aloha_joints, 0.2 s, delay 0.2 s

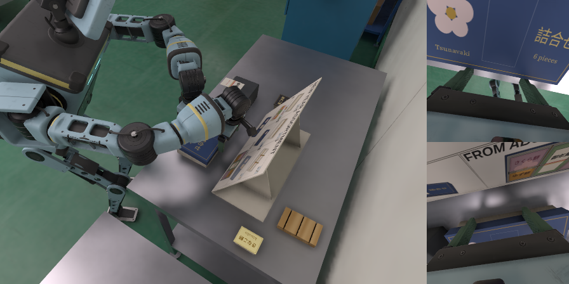R joints 118 18 -82 55 -90 94 -114, 652 -150 895, -5 9 -99, -49 -87 -5, 100. L joints 126 -7 -92 64 98 -96 41, 511 -84 914, -7 9 -99, -50 -87 -4, 100. Torso joints 359. Base. Camera 622 -759 1677, -3 60 -80, 100 4 0
[2.196, -0.130, -1.611, 1.113, 1.712, -1.669, 0.723, 0.91, 2.062, 0.310, -1.432, 0.952, -1.573, 1.641, -1.989, 0.91, 0.359, 0.000, 0.000, 0.000]

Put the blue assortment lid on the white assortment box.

[2.184, -0.097, -1.599, 1.155, 1.714, -1.651, 0.726, 0.91, 2.063, 0.295, -1.440, 0.953, -1.573, 1.658, -1.971, 0.91, 0.359, 0.000, 0.000, 0.000]
